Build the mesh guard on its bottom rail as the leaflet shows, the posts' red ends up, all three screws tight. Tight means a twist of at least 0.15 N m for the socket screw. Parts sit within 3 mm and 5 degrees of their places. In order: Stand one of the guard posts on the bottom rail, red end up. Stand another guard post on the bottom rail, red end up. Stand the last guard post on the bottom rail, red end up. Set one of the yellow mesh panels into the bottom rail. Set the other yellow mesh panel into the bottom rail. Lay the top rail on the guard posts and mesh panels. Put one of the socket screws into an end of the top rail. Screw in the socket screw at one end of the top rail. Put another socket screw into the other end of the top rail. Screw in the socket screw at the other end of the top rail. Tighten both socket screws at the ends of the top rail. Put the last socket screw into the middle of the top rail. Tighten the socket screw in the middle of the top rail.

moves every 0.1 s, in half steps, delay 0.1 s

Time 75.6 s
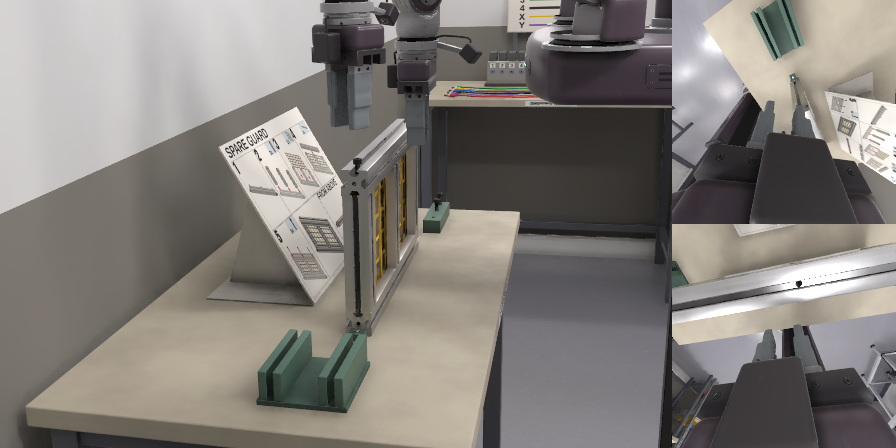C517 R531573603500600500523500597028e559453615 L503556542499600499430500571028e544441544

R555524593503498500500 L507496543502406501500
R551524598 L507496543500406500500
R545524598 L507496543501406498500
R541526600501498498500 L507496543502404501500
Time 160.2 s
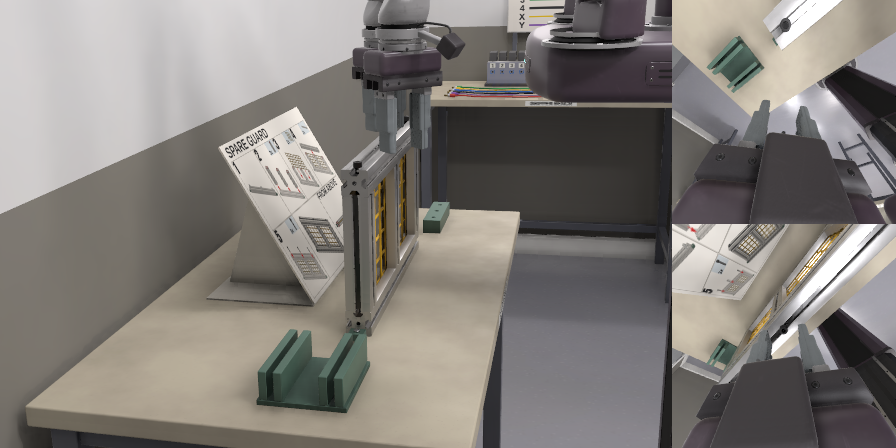C517 R518567612500600501580500560040e555453623 L521564543500600500587500549039e547442545

R557426514
R568438517
R558458517
R539474512
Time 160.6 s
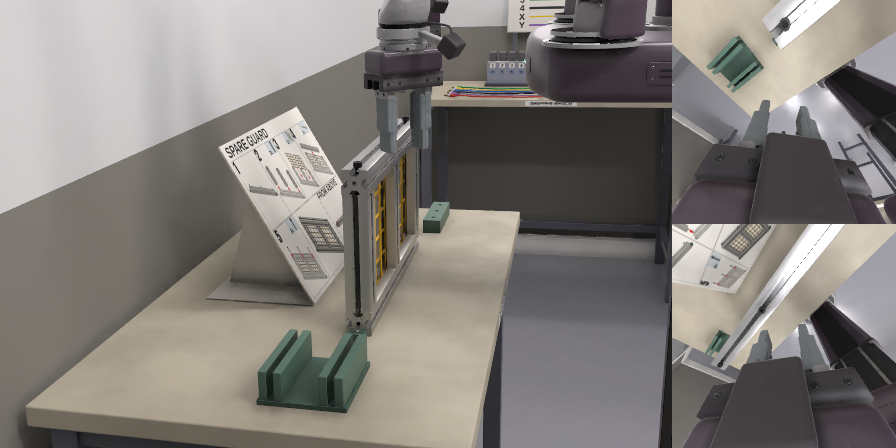C517 R529552615499600501580501560040e569441627 L521564543500600500587500549039e547442545

R519488505
hold
hold
hold
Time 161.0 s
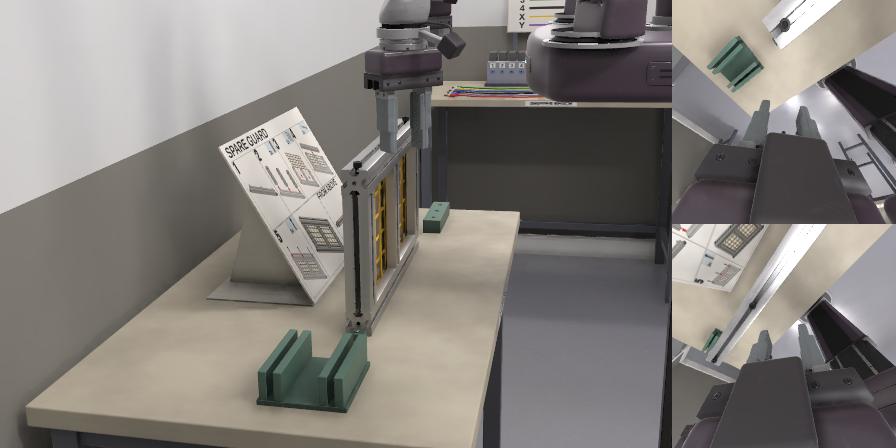C517 R533550616500600501580500560040e574438628 L521564543500600500587500549039e547442545

hold
hold
hold
hold
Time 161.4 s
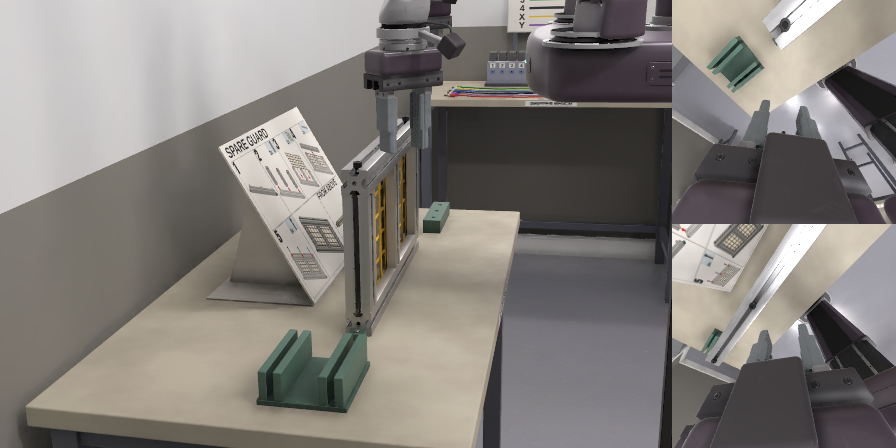C517 R533550616500600501580500560040e574438628 L521564543500600500587500549039e547442545

hold
hold
hold
hold
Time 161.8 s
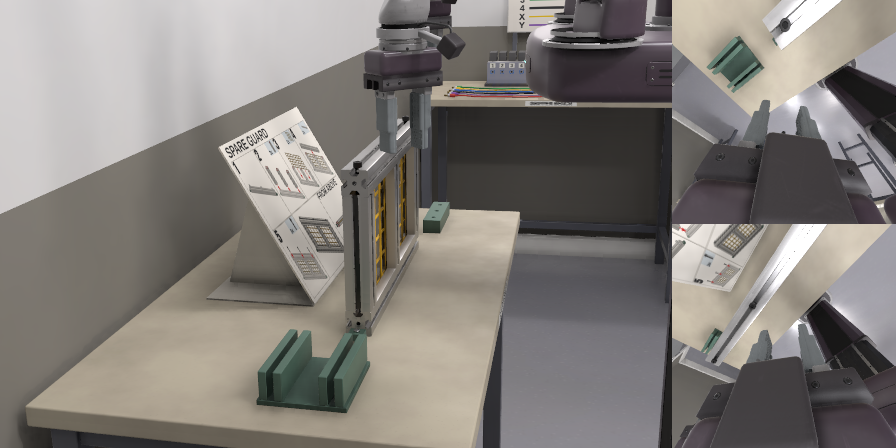C517 R533550616500600501580499560040e574438628 L521564543500600500587500549039e547442545

hold
hold
hold
hold
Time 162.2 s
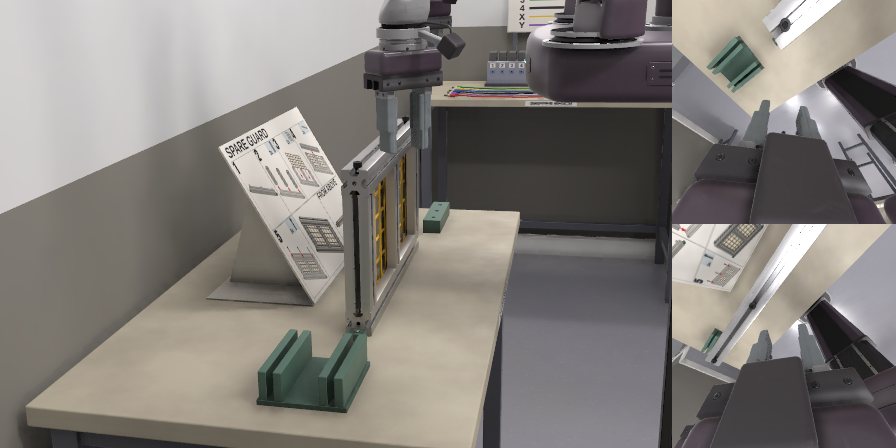C517 R533550616500600501580499560040e574438628 L521564543500600500587500549039e547442545

done
